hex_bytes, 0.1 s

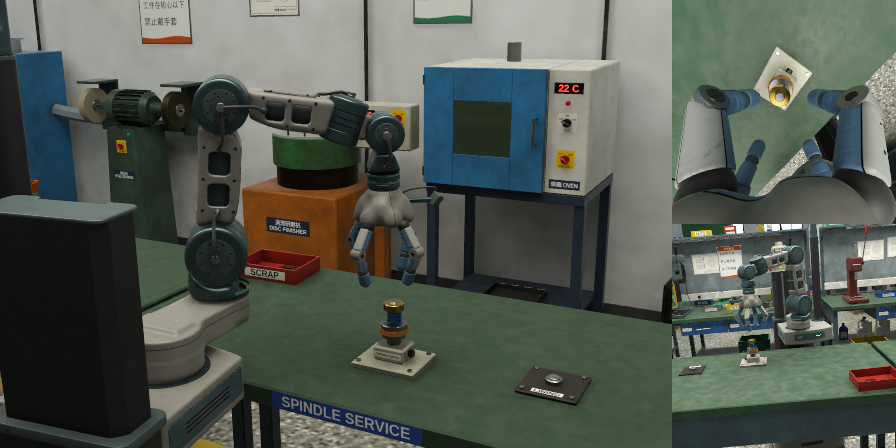R 80 486 1454, 0 100 0, -67 0 -74, 89, tips 0 -54 157, 54 0 157, 0 54 157, -54 0 157. Base. Camera 678, -1 26 97, 100 2 0

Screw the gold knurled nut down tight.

7B08BB7A97FA80C800713800800800800800800800800800800800800800800800
